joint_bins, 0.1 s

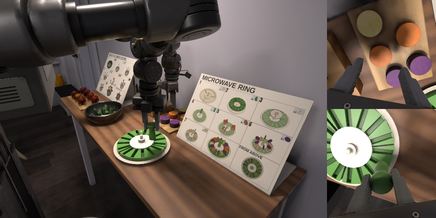R joints 97 14 -112 118 -69 -4 -38, 418 -106 132, 0 0 -100, 76 -65 0, 32. L joints 89 7 -111 60 -69 9 -56, 624 123 96, 2 -2 -100, -37 -93 1, 59. Torso joints 807. Base. Camera 206 -695 497, 37 83 -43, 91 -42 -4

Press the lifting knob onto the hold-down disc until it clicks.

126 117 130 124 127 128 135 0 125 125 126 122 129 129 127 138 128 128 128 128
